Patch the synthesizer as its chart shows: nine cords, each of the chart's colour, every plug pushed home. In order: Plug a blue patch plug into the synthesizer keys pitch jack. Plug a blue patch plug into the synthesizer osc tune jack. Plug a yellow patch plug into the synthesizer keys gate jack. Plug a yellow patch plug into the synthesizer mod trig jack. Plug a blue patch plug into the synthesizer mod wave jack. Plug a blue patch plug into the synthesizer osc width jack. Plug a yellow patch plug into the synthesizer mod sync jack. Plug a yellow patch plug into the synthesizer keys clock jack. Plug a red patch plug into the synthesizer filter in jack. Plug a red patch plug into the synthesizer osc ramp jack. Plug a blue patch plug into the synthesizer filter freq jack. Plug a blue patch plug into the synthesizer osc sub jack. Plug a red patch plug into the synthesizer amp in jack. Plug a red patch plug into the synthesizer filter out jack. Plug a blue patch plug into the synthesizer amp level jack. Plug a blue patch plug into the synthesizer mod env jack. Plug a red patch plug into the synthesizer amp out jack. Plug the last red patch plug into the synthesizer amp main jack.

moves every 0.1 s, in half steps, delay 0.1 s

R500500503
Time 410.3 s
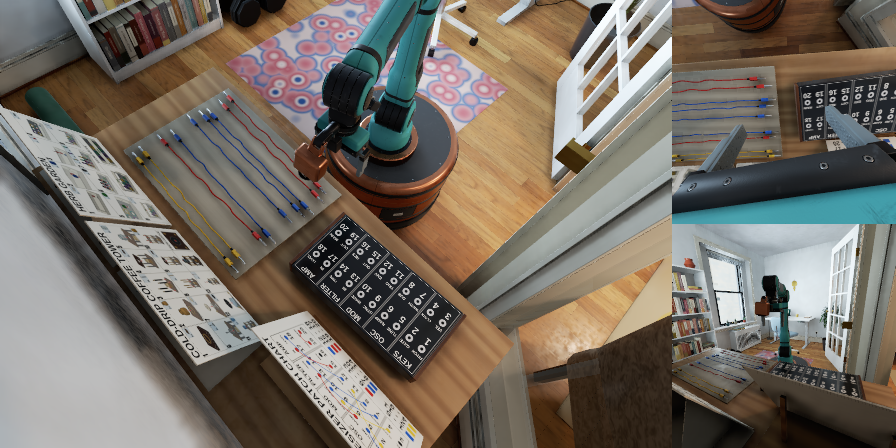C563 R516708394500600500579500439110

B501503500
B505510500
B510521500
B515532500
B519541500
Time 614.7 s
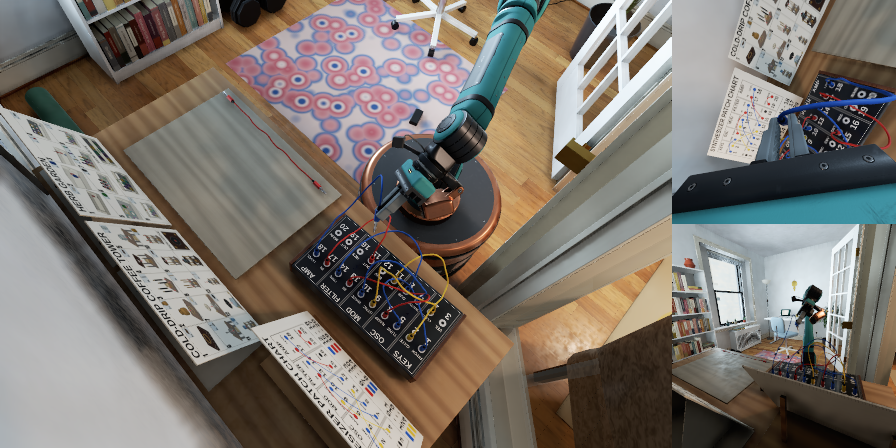C563 R540700350439563452483549585012

R560552453550428526500
R543582466546440520500
R525602481539458512500
R511610493533472503500
R504610501529480500500
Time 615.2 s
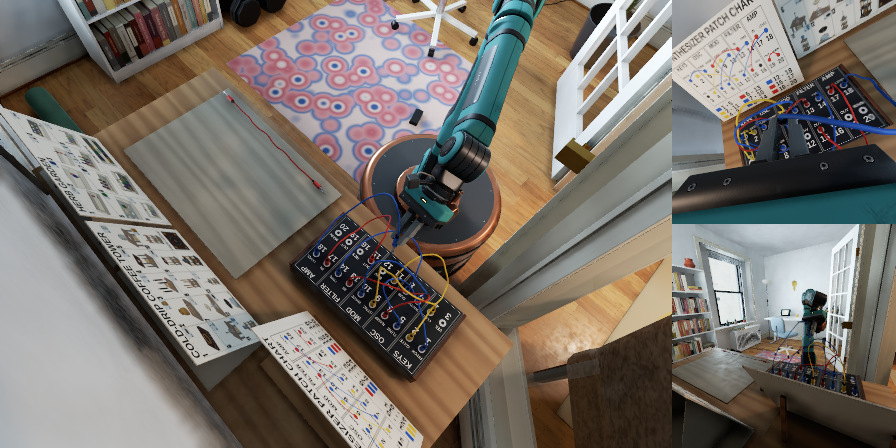C563 R549717343451572451442516580012

R502610504528484498500
R502608504527486498500
R500602503522486498500
R500588503515490497500
R502570504510494498500
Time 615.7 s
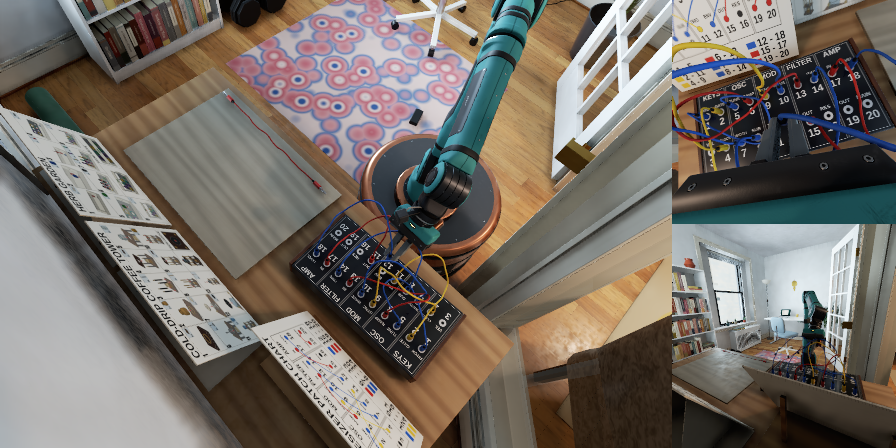C563 R549739343457581459434503575012

R503548503
R501530501
R501516501
hold
hold
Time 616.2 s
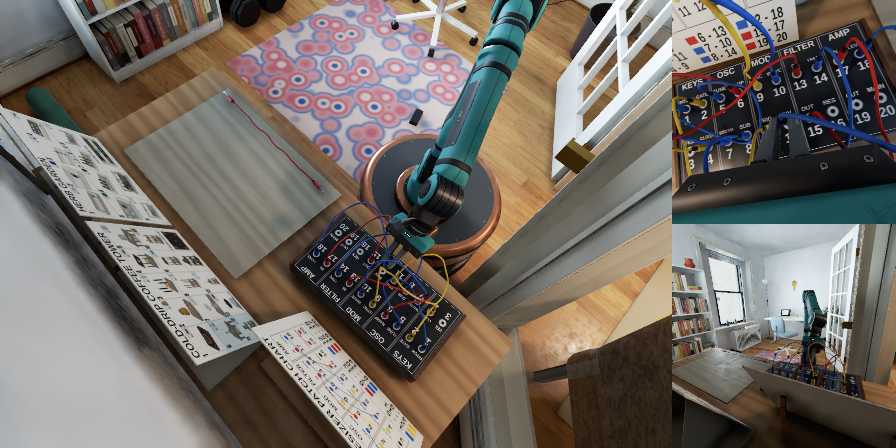C563 R549749343458582461432501574012

hold
hold
hold
R499498501
hold
hold
R500496503
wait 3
R501504501
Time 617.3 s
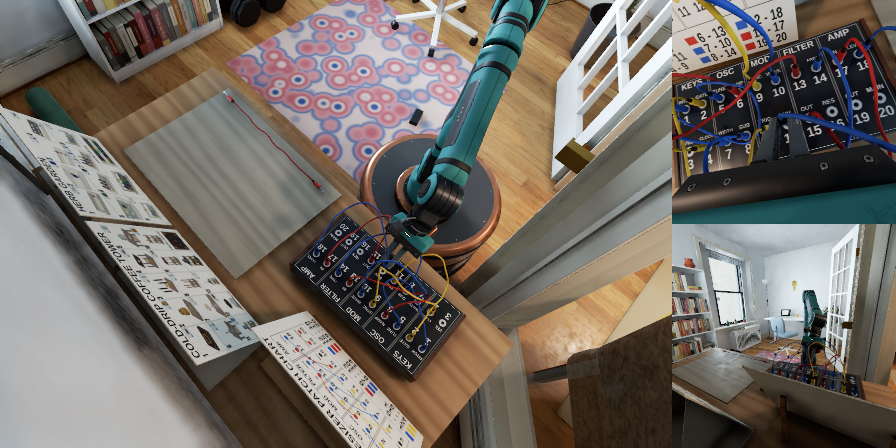C563 R549749343458582461432501574012

R501510501499500501500
R503516503
R503520503499500504500
R503518503
R501516501
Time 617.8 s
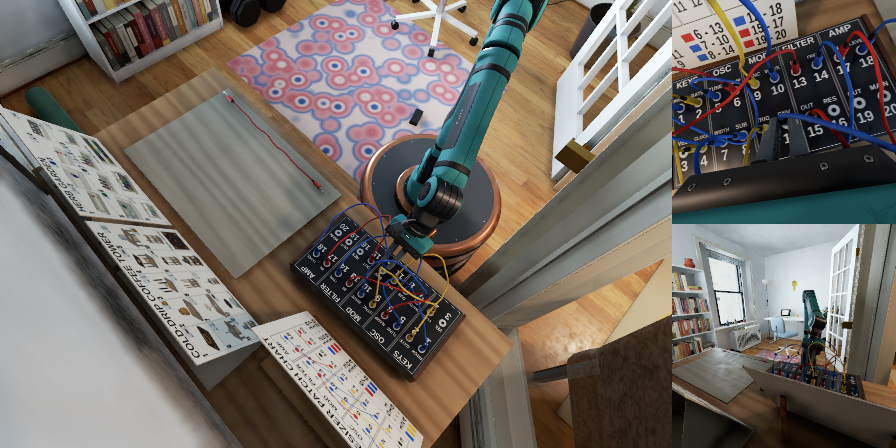C563 R549752343457581460432500574012

hold
hold
hold
hold
R501508501
R501518501
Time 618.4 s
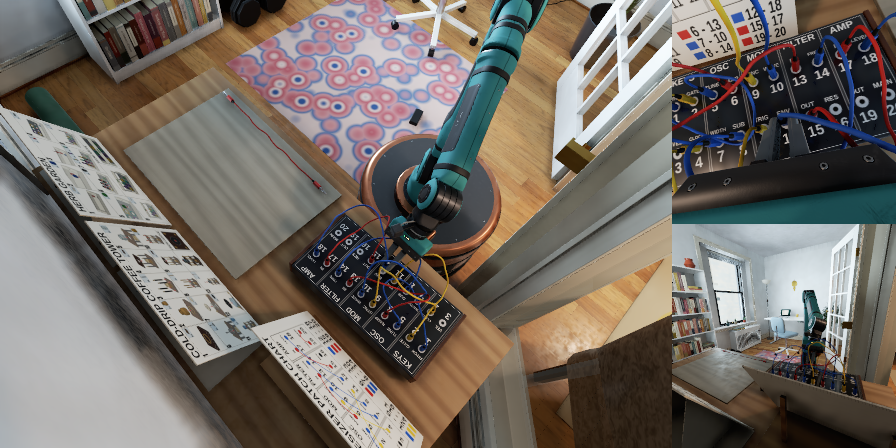C563 R549754343457581460432500574012

R501526501
R501530501
R501530501
R501534501
R501530501
